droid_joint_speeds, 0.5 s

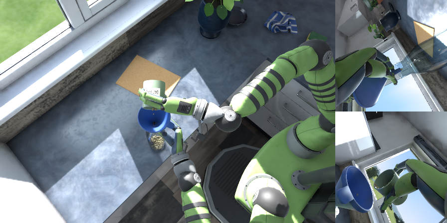R joints -30 47 47 85 48 -61 -117, 602 304 428, 86 2 -50, 37 65 66, 81, tips 15 -10 144, 23 85 144, 6 88 144. L joints -72 -46 -72 140 -20 -17 -134, 573 353 281, 97 23 -2, -23 97 -1, 10, tips 16 -30 147, 23 -55 144, 6 -54 144. Torso joints 468. Camera 331 520 1138, 26 -27 -93, -71 -71 1

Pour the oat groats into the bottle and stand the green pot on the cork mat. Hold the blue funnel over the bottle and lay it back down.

[0.04, -0.03, -0.02, 0.03, -0.02, 0.04, 0.02, 0.44, 0.000, 0.000, 0.000, 0.000, 0.000, 0.000, 0.000, 0.000, 0.000, 0.00, 0.00, 0.00, 0.00, 0.00, 0.00, 0.00, 1.00, 0.000, 0.000, 0.000, 0.000, 0.000, 0.000, 0.000, 0.000, 0.000, 0.000]
